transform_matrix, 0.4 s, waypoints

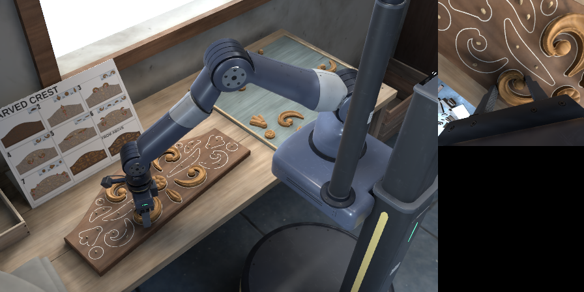R 318 510 40, 0 1 -100, 92 -39 0, 62. Base. Camera -441 917 1136, 53 -48 -70, -67 -74 0
matrix: 0.393 0.920 0.000 0.318 0.920 -0.393 0.006 0.510 0.006 -0.002 -1.000 0.040; gripper: 0.062
base: 0.000 0.000 0.000

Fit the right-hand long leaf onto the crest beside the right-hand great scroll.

matrix: 0.393 0.920 -0.001 0.319 0.920 -0.393 0.007 0.510 0.006 -0.004 -1.000 0.061
